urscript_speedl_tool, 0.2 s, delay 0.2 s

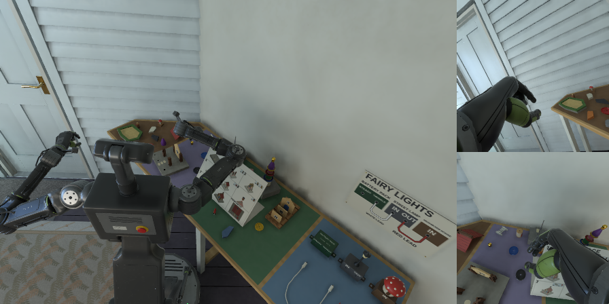R -126 997 1115, -20 92 34, 85 -1 53, 18, tips 15 30 125, 23 64 125, 6 63 125, -10 41 66, -21 39 60. L -719 977 1023, 14 74 66, 26 62 -74, 7, tips 15 -31 124, 15 -63 126, 6 -43 74, -10 -40 66, -22 -39 59. Base. Camera 2102, 5 70 71, 100 -7 0

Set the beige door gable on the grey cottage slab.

speedl(in_tool([-0.156, 0.073, -0.209, 0.02, 0.03, -0.06]), a=5) # right
rq_move(200) # right
set_thumb([0.000, 0.000, 0.000]) # right
set_index([0.000, 0.000, 0.000]) # right
set_middle([0.000, 0.000, 0.000]) # right
set_ring([0.000, 0.000, 0.000]) # right
set_little([0.000, 0.000, 0.000]) # right
speedl(in_tool([0.000, 0.000, 0.000, 0.00, 0.00, 0.00]), a=5) # left
rq_move(237) # left
set_thumb([0.000, 0.000, 0.000]) # left
set_index([0.000, 0.000, 0.000]) # left
set_middle([0.000, 0.000, 0.000]) # left
set_ring([0.000, 0.000, 0.000]) # left
set_little([0.000, 0.000, 0.000]) # left
set_base([0.000, 0.000, 0.00])
